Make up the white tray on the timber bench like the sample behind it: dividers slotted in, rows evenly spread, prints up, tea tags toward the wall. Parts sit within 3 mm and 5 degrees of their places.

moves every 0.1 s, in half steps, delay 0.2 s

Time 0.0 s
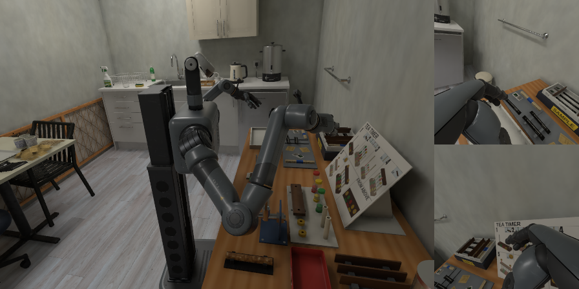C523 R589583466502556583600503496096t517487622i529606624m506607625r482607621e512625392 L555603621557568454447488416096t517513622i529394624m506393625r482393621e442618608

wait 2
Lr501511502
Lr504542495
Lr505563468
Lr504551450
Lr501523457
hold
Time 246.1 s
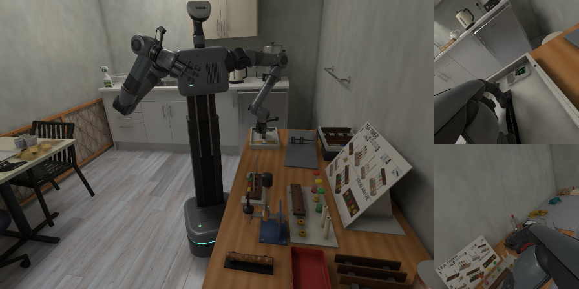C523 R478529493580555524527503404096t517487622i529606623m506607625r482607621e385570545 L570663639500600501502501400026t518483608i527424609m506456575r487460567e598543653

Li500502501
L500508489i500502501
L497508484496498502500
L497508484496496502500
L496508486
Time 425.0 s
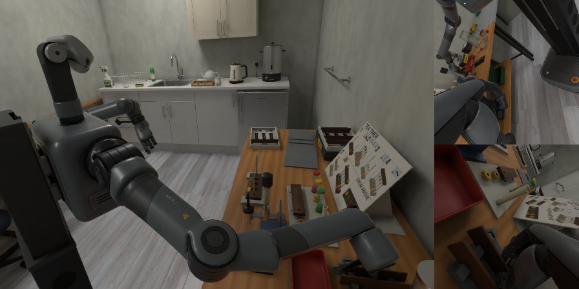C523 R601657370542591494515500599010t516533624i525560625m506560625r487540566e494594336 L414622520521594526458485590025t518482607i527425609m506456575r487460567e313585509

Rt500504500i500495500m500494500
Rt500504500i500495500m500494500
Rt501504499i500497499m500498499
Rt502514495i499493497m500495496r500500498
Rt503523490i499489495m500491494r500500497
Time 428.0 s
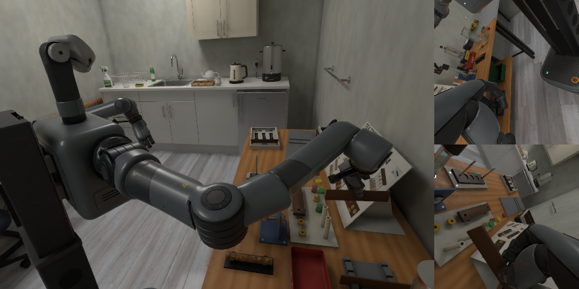C523 R598609403538592501498500600000t516539623i524555625m506554624r487542557e504572343 L408622525519594528452484586025t518482607i527425609m506456575r487460567e308585506

B537501551
R501500502 B541501561
L498500501 B544502568
R498498505 B546502573
B547502576
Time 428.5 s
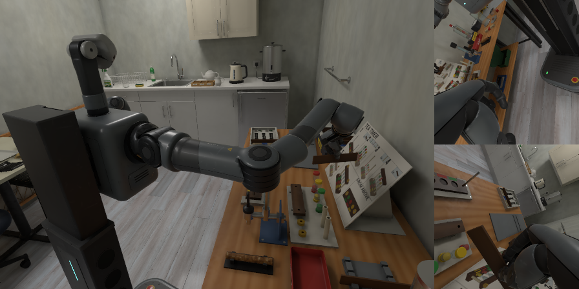C523 R606609467537592509476500597000t516539623i524555625m506554624r487542557e528572387 L394622543513594531434484573025t518482607i527425609m506456575r487460567e301585502

B547502576
R497498499 B546502576
B544502573
B540502568
B536502561
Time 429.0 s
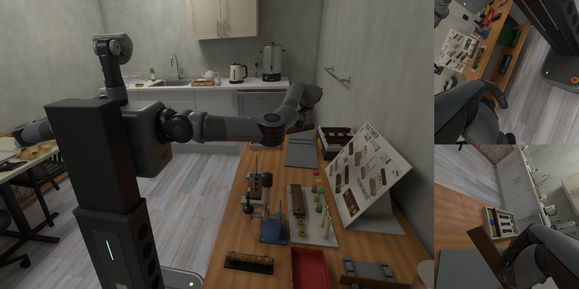C523 R595609547533592519450500586000t516539623i524555625m506554624r487542557e543572447 L370622559503594533416485552025t518482607i527425609m506456575r487460567e292585493

B531501553
B526501543
R502498495 L501498497 B519501532
B513500522
R504498494 L501498497 B506500510
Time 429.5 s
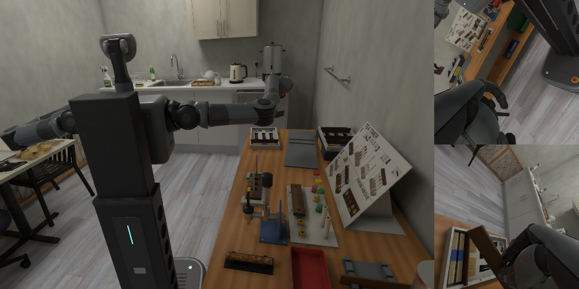C523 R576609595529592525435500576000t516539623i524555625m506554624r487542557e543572487 L352622566497594533408485535025t518482607i527425609m506456575r487460567e288585486

R503498492 L503498497
hold
hold
hold
hold
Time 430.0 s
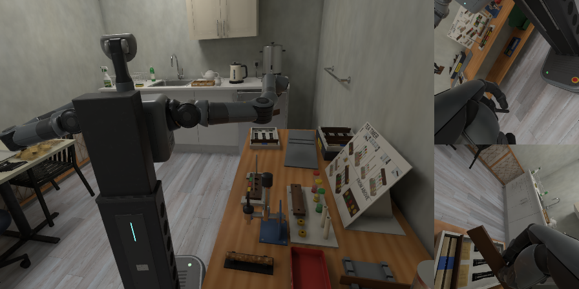C523 R574609598529592526434500575000t516539623i524555625m506554624r487542557e543572490 L351622566497594534407485534025t518482607i527425609m506456575r487460567e288585486

hold
hold
hold
hold
R495524513500514500500
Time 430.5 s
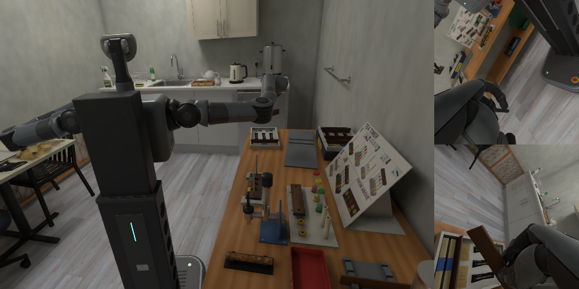C523 R574609599529592526433500574000t516539623i524555625m506554624r487542557e543572490 L351622566496594534407485533025t518482607i527425609m506456575r487460567e288585486

R491550525500528500500
R488574538500542500500
R487584547500550500500
R485590552501552502500
R483590553501554502500
